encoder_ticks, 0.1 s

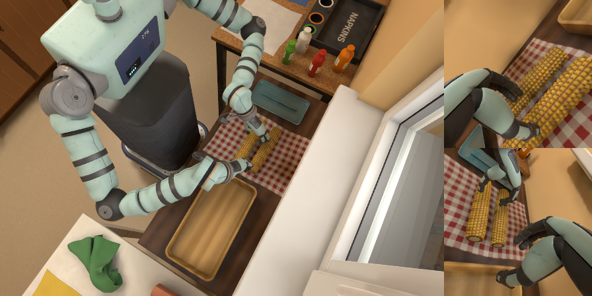R joints 49 42 -31 105 88 -87 17, 519 -115 121, 3 -1 -100, 52 85 0, 46, tips 13 10 104, 18 69 105, 3 69 105. L joints 58 34 -59 108 55 -103 102, 505 48 61, 1 1 -100, -100 9 -1, 47, tips 13 -9 105, 18 -69 105, 3 -69 105. Torso joints 207. Base. Camera 603 -333 984, -18 29 -94, 85 52 -1
2605,2531,1694,3244,3051,1057,2240,46,13,10,104,18,69,105,3,69,105,2710,2434,1376,3275,2678,878,3209,47,13,-9,105,18,-69,105,3,-69,105,207,0,0,2048

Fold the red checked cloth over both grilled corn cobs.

2640,2458,1683,3136,3000,1078,2175,40,13,14,104,18,64,105,3,64,105,2736,2508,1384,3236,2695,1080,2950,48,13,-9,105,18,-69,105,3,-69,105,207,0,0,2048
